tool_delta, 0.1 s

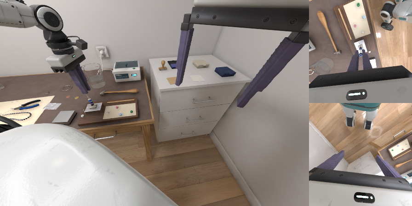R 123 141 195, 0 100 0, -83 0 55, 128. L -324 290 394, -1 100 0, -2 0 -100, 14. Camera 450, 0 69 72, 100 0 0

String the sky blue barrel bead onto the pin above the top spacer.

R500500500 L500500504500500500495
